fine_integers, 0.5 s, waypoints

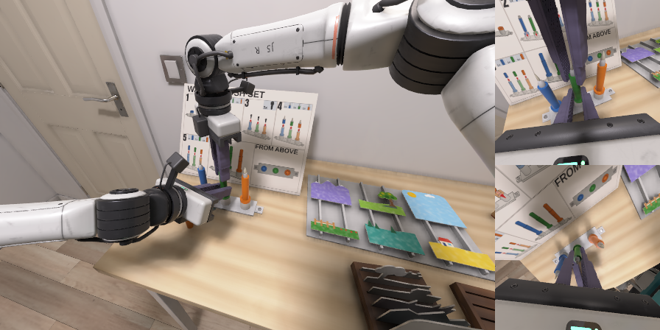R 515 -28 967, 0 0 -100, -94 -33 0, 19. L 510 -24 912, 62 -57 -54, -68 -74 0, 18. Base. Head -12 38. Camera 154 -18 1270, 77 -16 -62, -21 -98 0
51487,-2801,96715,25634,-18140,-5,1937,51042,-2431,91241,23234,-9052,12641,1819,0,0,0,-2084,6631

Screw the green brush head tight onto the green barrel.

51567,-2788,96705,18321,-25582,25,1266,51042,-2431,91241,23234,-9052,12641,1394,-14,0,2,-2080,6631
